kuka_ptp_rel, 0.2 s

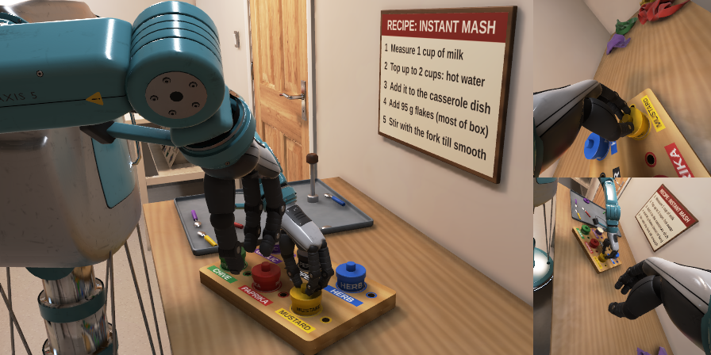R joints 84 93 -78 98 122 -72 -60, 375 -451 302, 0 0 -100, 50 87 0, 28, tips 15 25 125, 24 68 125, 6 69 125. L joints 64 1 -92 76 33 -49 46, 460 -133 79, 3 -4 -100, -72 70 -5, 15, tips 15 -31 123, 24 -61 126, 6 -61 125. Torso joints 385. Base. Camera 394 -923 530, 1 95 -31, 100 -2 -5

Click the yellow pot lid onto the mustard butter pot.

L: GRIP(30.6)
L: SET_thumb({thumb_x 0.0, thumb_y 5.7, thumb_z 0.9})
L: SET_index({index_x 0.0, index_y -3.7, index_z 0.0})
L: SET_middle({middle_x 0.0, middle_y -3.6, middle_z 0.0})
